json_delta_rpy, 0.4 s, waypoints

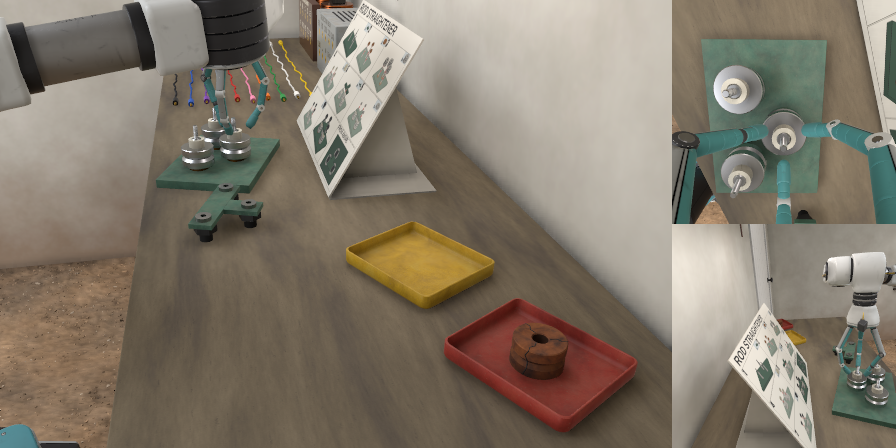R 601 23 85, 1 0 -100, 27 -96 0, 43, tips 0 -27 200, 25 15 200, -24 14 200. Base. Camera 72 -1002 465, 53 71 -46, 80 -60 0

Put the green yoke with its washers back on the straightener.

{"arm": {"position": {"x": -4.8, "y": -6.1, "z": 32.2}, "rotation": {"roll": 0.1, "pitch": 0.1, "yaw": 1.1}, "grip": 0.23, "thumb": {"thumb_x": 0.0, "thumb_y": -0.3, "thumb_z": 0.0}, "index": {"index_x": -2.0, "index_y": -1.1, "index_z": -0.1}, "middle": {"middle_x": 1.1, "middle_y": -0.1, "middle_z": 0.0}}, "base": {"forward": 0.2, "left": 0.0, "turn_left": 0.0}}
